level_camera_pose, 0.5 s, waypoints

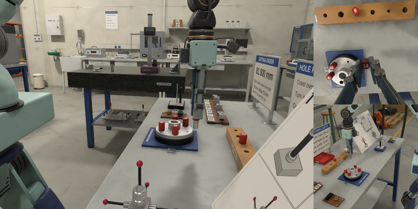R 113 170 571, 1 100 0, 4 0 -100, 18. Base. Camera 301, 0 26 96, 100 -2 0
R528542393501600500504500400018 B500500500

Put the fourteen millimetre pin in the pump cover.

R508545420501600500504500400001
